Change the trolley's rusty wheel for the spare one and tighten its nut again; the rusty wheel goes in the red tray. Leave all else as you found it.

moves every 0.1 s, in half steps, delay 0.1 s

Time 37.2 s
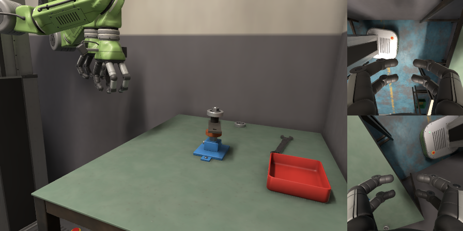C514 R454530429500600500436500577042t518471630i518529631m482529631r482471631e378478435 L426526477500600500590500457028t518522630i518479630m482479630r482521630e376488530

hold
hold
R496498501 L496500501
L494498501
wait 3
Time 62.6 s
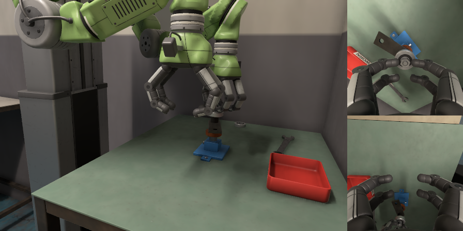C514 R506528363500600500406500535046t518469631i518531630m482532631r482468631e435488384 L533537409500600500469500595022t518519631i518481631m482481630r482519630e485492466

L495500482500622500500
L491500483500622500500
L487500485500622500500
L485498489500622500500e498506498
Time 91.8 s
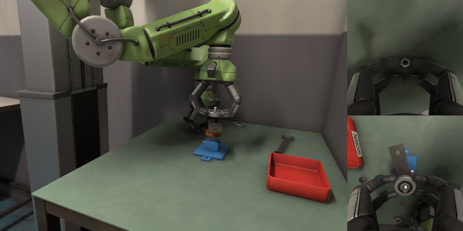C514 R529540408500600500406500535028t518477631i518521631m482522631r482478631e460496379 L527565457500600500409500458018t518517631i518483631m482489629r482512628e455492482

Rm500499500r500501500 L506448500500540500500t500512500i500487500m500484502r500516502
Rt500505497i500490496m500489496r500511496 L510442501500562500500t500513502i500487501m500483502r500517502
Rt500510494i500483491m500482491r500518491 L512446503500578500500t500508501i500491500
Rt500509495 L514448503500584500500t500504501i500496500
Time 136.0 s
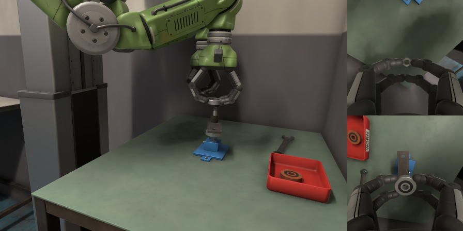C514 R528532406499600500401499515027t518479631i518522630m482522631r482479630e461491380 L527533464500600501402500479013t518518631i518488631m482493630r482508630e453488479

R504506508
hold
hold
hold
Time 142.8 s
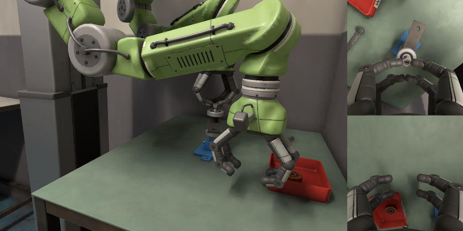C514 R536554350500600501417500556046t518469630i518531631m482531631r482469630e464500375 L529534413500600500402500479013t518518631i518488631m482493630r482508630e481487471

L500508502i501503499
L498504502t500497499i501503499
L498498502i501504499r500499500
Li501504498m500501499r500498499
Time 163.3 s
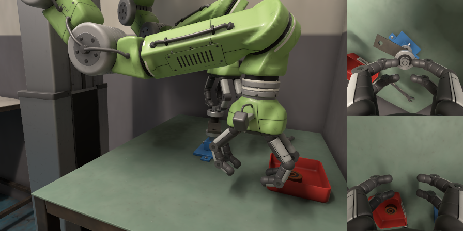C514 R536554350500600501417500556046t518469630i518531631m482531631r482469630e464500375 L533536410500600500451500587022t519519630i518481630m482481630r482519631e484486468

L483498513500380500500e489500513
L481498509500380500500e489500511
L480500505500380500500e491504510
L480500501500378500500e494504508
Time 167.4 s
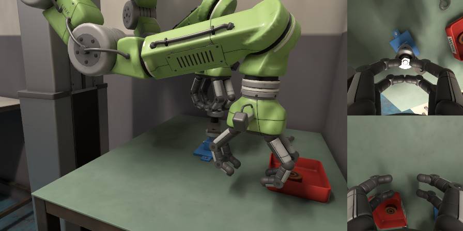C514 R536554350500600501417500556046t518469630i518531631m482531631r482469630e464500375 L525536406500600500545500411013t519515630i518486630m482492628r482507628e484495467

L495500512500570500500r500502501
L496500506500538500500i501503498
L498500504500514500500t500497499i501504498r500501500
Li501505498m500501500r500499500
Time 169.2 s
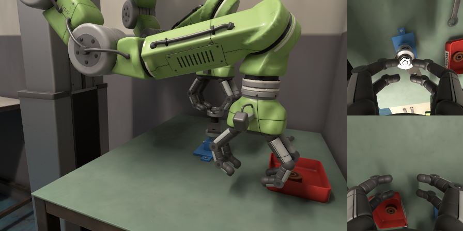C514 R536554350500600501417500556046t518469630i518531631m482531631r482469630e464500375 L527537404500600500590500456023t519519631i518481631m482482630r482519630e485490466

L516498499500386500500e506484494
L514498503500386500500e504488496
L514498507500386500500
L513500511500386500500e502492502
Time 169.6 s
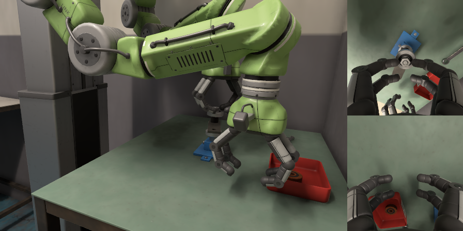C514 R536554350500600500417500556046t518469630i518531631m482531631r482469630e464499375 L531536403500600500593500537023t519519631i518481631m482482630r482519630e486486465

L511500513500386500500e500498504
L509498515500386498500e498502504
L505498516500386498500e496502508
L501500520500386500500e495500510
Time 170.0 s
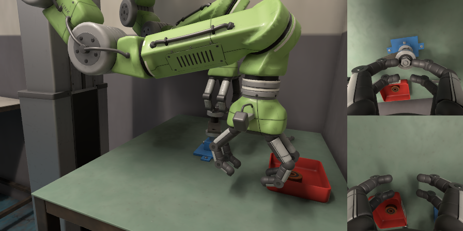C514 R536554350500600501417500556046t518469630i518531631m482531631r482469630e464499375 L533536406500600500536500593023t519519631i518481631m482482630r482519630e486486466

L499498520500386500500e493502510
L495498518500384500500e493502512
L491500516500384500500e491502512
L489500515500386500500e489502513
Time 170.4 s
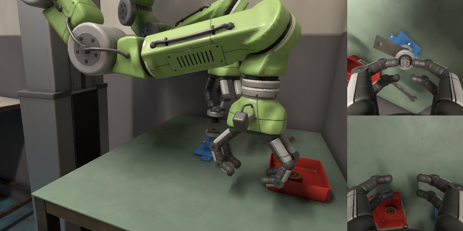C514 R536554350500600501417500556046t518469630i518531631m482531631r482469630e464500375 L533536409500600500465500594023t519519631i518481631m482482630r482519630e484487467

L485500513500386500500e489502511
L483498511500386500500e489500511
L482498507500386500500e491500510
L480500503500384500500e491502510
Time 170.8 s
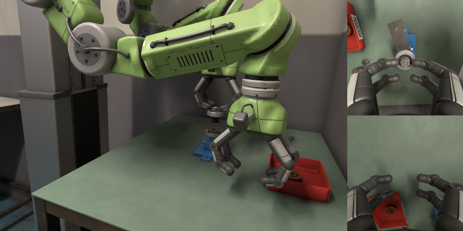C514 R536554350500600501417500556046t518469630i518531631m482531631r482469630e464499375 L530536412500600500404500528023t519519631i518481631m482482630r482519630e482487471

L480500499500386500500e494500508
L482500497500388500500e496500504
L484500495500406500500e498498502
L488500495500428500500e498500502
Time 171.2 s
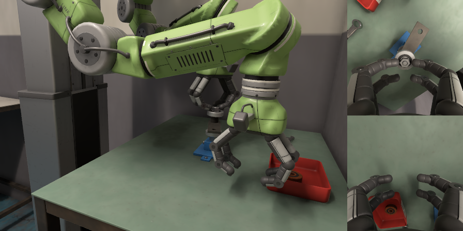C514 R536554350500600500417500556046t518469630i518531631m482531631r482469630e464499375 L527536412500600500409500458023t519519631i518481631m482482630r482519630e481487472

L494498498500460500500
hold
hold
hold
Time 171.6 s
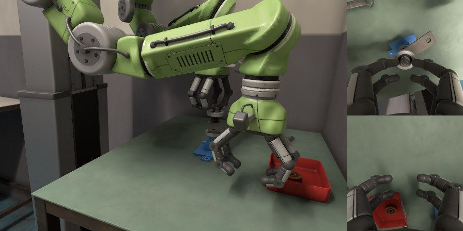C514 R536554350500600500417500556046t518469630i518531631m482531631r482469630e464499375 L526537411500600500428500430023t519519631i518481631m482482630r482519630e481486472

hold
L498498502500502500500t500494500i500505500m500505500r500495500
L498498502500506500500
L500500502500522500500i500505500
L504500504500542500500t500500499i500502499m500502499r500498499
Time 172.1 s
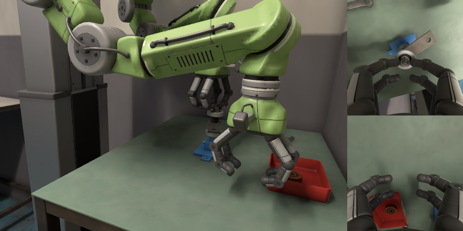C514 R536554350500600500417500556046t518469630i518531631m482531631r482469630e464499375 L526536411499600500426500433015t519515631i518484631m482485630r482515630e481487472

L508500506500572500500t500494496i500512493m500511494r500489494
Re500498500 L512500507500600500500t500488491i500521486m500519487r500481487e504524494
L516498505500612500500t500485490i500523484m500520486r500480486
L516498501500616500500t500486492i500523486m500514492r500486492
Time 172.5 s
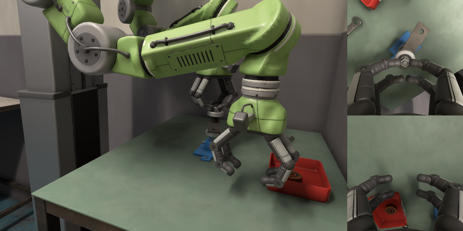C514 R536554350500600500417500556046t518469630i518531631m482531631r482469630e464499375 L528537412499600500403500474013t519514629i518485630m482494626r482507626e481489471

L516498497500616500500t499487494i500520489m500511495r500489495
L514498495498614500500t499489495i500518491m500508497r500492497
L513498491498614500500t500492496i500514493m500505498r500495499
L511498489500616498500t500494496i500511494m500502499r500499499
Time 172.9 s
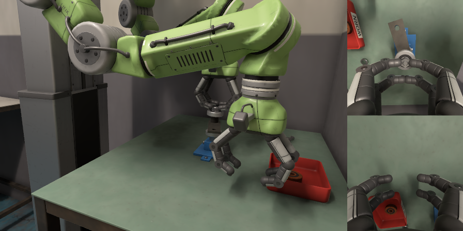C514 R536554350500600500417500556046t518469630i518531631m482531631r482469630e464499375 L531537412500600500416499554012t518513630i518486631m482494627r482506626e484493468

L507500486500616498500t500496498i500508496m500499501r500501501e511504485
L505500484500616500500t500497499i500506497m500498501r500503502e511500487
L501500484500616500500t500498499i500505498m500497502r500503502e509500486
Re500500500 L495500484500616500500i500504498m500497501r500503501e507504488
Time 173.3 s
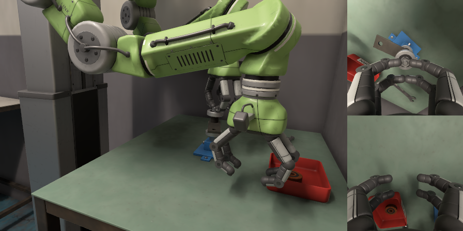C514 R536554350500600501417500556046t518469630i518531631m482531631r482469630e464499375 L534537409500600500483500599012t518514631i518486631m482493628r482507628e486495465

L493500484500616500500t500498499i500503498m500497501r500503501e504500492
L491500485500616500500t500498499m500497501r500503501e502502494
Re500500500 L487500487500616500500i500502499e500504496
L484500491500614500500t500497499i500505498m500501500r500499500e498502500
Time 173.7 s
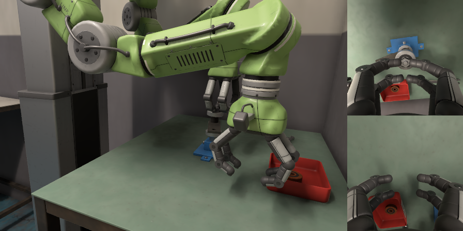C514 R536554350500600500417500556046t518469630i518531631m482531631r482469630e464499375 L532537405500600500570500571013t518515631i518485631m482489629r482511629e487495463

L482498493500616500500t500496498i500507496m500503498r500497498e496502502
L480500497498616500500t500495498i500509496m500505498r500495498e494502504
L480500501498616500500i500508496e492502508
L482498503500614500500m500502499r500498499e491498510
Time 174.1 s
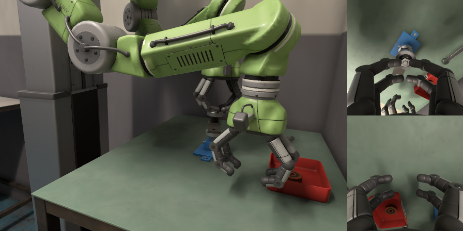C514 R536554350500600501417500556046t518469630i518531631m482531631r482469630e464499375 L529537403500600500600500496013t518514630i518486630m482492628r482508628e486496464

L482500507500616500500t500496498i500507497e491500510
L483500511500616500500i500506497m500499500r500501500e491502512
L485500513500616500500t500497499i500505498m500497501r500502501e491500514
L489500515500612500500t500497499i500504498r500503502
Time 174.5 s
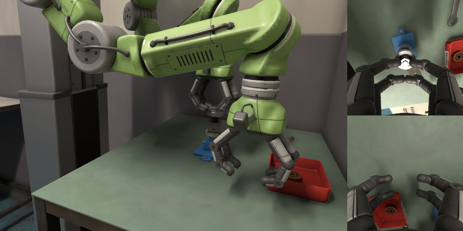C514 R536554350500600501417500556046t518469630i518531631m482531631r482469630e464499375 L526537404500600500571500430014t518515631i518485631m482493628r482508628e484496466

L491500514500596500500
L495500512500570500500i499505498
L498500508500540500500
Li499505498
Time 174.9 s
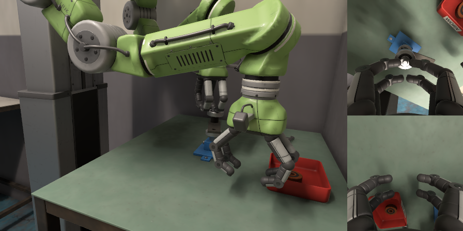C514 R536554350500600501417500556046t518469630i518531631m482531631r482469630e464498375 L524537407500600500511500401013t518514631i518485631m482490628r482510629e483497468

hold
Lt500497498i499505498r500500499
Li499505498r500499499
Lt500498499i500504499
Lt500499500i500501500r500500501
L498498500500498500500t500501500i500499500r500501501
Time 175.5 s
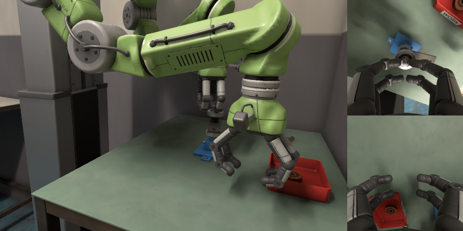C514 R536554350500600501417500556046t518469630i518531631m482531631r482469630e464498375 L525537407500600500505500400013t518514631i518485631m482490628r482510629e483498468

L498498500500496500500t500502500i500498500m500498500r500502501
L498500500500492500500t500502500i500498500m500497500r500503500
L498500498500476500500t500503500i500498500m500496500r500504500
L500500494500456500500t500504500i500496500m500495500r500505500
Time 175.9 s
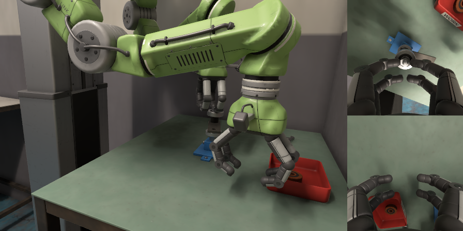C514 R536554350500600501417500556046t518469630i518531631m482531631r482469630e464498375 L525537407500600500510500401017t518516631i518483631m482488628r482512629e483498468

Re502512500 L502498492500432500500
L503500488500412500500m500498500
L505500488500404500500i500499500m500498500r500502500
L507498490500408500500i500501500m500498501r500502500
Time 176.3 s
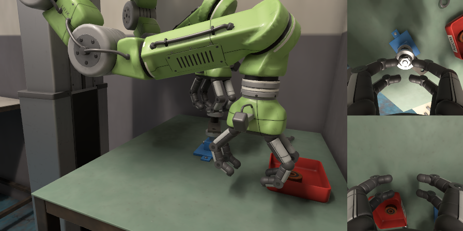C514 R536554350500600500417500556046t518469630i518531631m482531631r482469630e464500375 L525537405500600500559500419024t518520631i518480631m482485629r482516630e484495467

L508498494500422500500
L506498496500442498500
L502500500500468498500t500499500m500499501r500501501
Lm500499501
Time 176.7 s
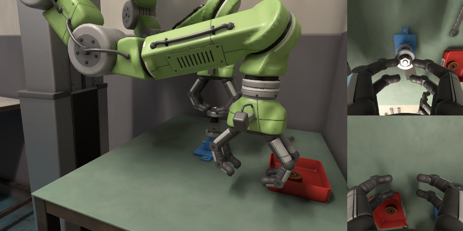C514 R536554350500600501417500556046t518469630i518531631m482531631r482469630e464500375 L527537403500600500591500458024t518520631i518481631m482483629r482518630e485492465

Lm500498501r500501501
hold
Lt500496500i500504500m500503501r500497500
Lt500494500i500505500m500505500r500495500
L498498500500502500500i500505500
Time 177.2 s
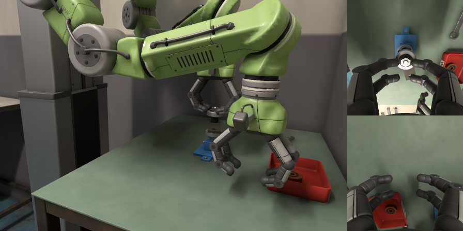C514 R536554350500600501417500556046t518469630i518531631m482531631r482469630e464500375 L527537403500600500591500460017t518516631i518483631m482484631r482516631e485492465

Lt500501500i500501500m500501500r500499500
L496500502498506500500t500494495i500511493m500510494r500490494
L496500504498516500500t500488491i500520487m500518488r500482488
L494498504500528500500t500485490i500522485m500521486r500480486
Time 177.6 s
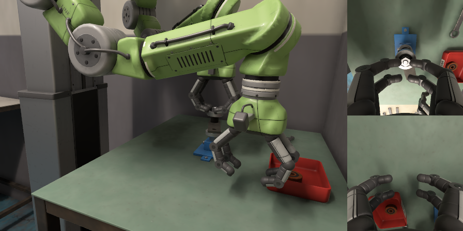C514 R536554350500600501417500556046t518469630i518531631m482531631r482469630e464500375 L527537404500600499589500454012t518515630i518486629m482493626r482507626e484492466

L492498506500548500500t500487492i500519488m500512493r500488493
L492498508500566500500t500487493i500519489m500512495r500489495
L491498512500576500500t500488494i500517491m500509496r500491496
L493498514500574498500t500490494i500515492m500506497r500494497
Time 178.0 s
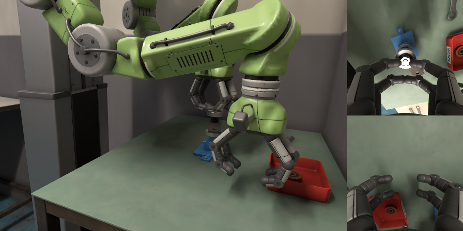C514 R536554350500600501417500556046t518469630i518531631m482531631r482469630e464500375 L525537404500600499568500426013t518514631i518485631m482494627r482507627e484493466

L499500512500560498500t501493495i500512494m500503498r500497498
L503500510500546500500t501496497i500509496m500501500r500499500
L508498508500526500500t500497498i500507497m500498501r500501501
Lt500498498i500505498m500497501r500503501
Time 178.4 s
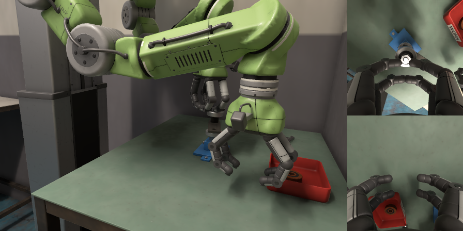C514 R536553350500600501417500556046t518469630i518531631m482531631r482469630e464500375 L523537406500600500533500406012t519514631i518486630m482493628r482507628e483496468

Lt500498499i500503499m500497502r500503502
Lt500499499m500497502r500503502
Li500503499m500497501r500503501
Lt500499499r500503501
